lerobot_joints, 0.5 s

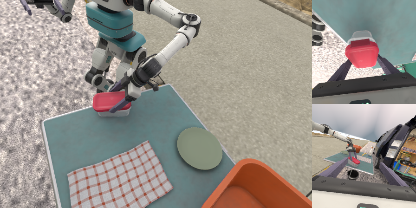R joints 10 24 1 134 -91 67 -38, 397 -47 287, 33 94 -7, 94 -32 12, 128. L joints 74 86 -87 89 -57 58 124, 468 432 79, 34 -49 -81, 72 68 -11, 97. Torso joints 281. Camera 858 840 708, -60 -29 -74, -57 81 14
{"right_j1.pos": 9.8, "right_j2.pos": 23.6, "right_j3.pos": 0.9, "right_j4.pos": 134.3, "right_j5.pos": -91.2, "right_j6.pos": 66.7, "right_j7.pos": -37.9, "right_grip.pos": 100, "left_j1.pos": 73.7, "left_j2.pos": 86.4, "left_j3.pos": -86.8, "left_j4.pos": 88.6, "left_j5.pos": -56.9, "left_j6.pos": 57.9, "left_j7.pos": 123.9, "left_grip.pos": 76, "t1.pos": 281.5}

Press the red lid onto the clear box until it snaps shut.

{"right_j1.pos": 9.8, "right_j2.pos": 23.6, "right_j3.pos": 0.9, "right_j4.pos": 134.3, "right_j5.pos": -91.2, "right_j6.pos": 66.7, "right_j7.pos": -37.9, "right_grip.pos": 100, "left_j1.pos": 73.0, "left_j2.pos": 88.8, "left_j3.pos": -87.2, "left_j4.pos": 93.1, "left_j5.pos": -59.0, "left_j6.pos": 53.7, "left_j7.pos": 123.7, "left_grip.pos": 70, "t1.pos": 281.5}
